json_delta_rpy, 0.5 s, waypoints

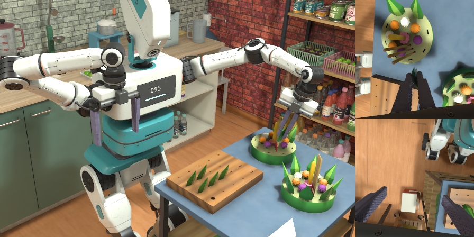R 303 -277 1107, 0 0 -100, 0 100 0, 128. L 515 315 995, -24 -9 -97, 90 35 -26, 12. Base. Camera 1262 -897 1752, -66 60 -46, 66 75 3

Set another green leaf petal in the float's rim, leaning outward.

{"right": {"position": {"x": 0.1, "y": -0.5, "z": 0.3}}, "left": {"position": {"x": -1.1, "y": 107.6, "z": -24.0}, "rotation": {"roll": 0.4, "pitch": 0.0, "yaw": 4.0}, "grip": 0.00}}
